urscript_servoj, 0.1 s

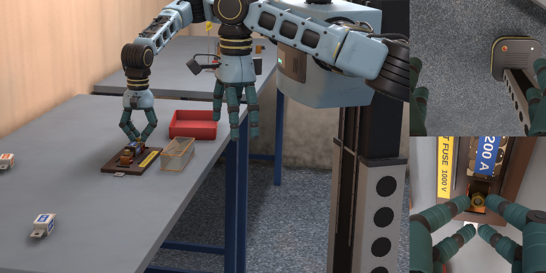R joints 103 54 -121 106 92 -68 66, 458 -248 905, 0 0 -100, 96 -28 0, 14, tips 18 -15 130, 19 15 131, -19 8 129, -19 -10 129. L joints 103 86 -81 121 -78 108 -53, 362 359 1106, 0 0 -100, 0 -100 0, 112, tips 19 66 131, 19 -66 131, -19 -66 131, -19 66 131. Torso joints 723. Base. Camera 710 1544 1466, -23 -93 -30, -97 24 0
servoj([1.8018, 0.9444, -2.1165, 1.8483, 1.6030, -1.1884, 1.1481]) # right
rq_move(223) # right
set_thumb([0.018, -0.015, 0.130]) # right
set_index([0.019, 0.015, 0.131]) # right
set_middle([-0.019, 0.008, 0.129]) # right
set_ring([-0.019, -0.010, 0.129]) # right
servoj([1.7918, 1.5074, -1.4057, 2.1118, -1.3533, 1.8920, -0.9300]) # left
rq_move(0) # left
set_thumb([0.019, 0.066, 0.131]) # left
set_index([0.019, -0.066, 0.131]) # left
set_middle([-0.019, -0.066, 0.131]) # left
set_ring([-0.019, 0.066, 0.131]) # left
set_torso([0.723])
set_base([0.000, 0.000, 0.0000])

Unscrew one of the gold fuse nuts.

servoj([1.7916, 0.9581, -2.1037, 1.8925, 1.5840, -1.1916, 1.8834]) # right
rq_move(225) # right
set_thumb([0.018, -0.014, 0.130]) # right
set_middle([-0.019, 0.010, 0.129]) # right
set_ring([-0.019, -0.012, 0.129]) # right
servoj([1.7911, 1.5077, -1.4063, 2.1120, -1.3543, 1.8910, -0.9305]) # left
set_base([0.000, 0.000, -0.0001])
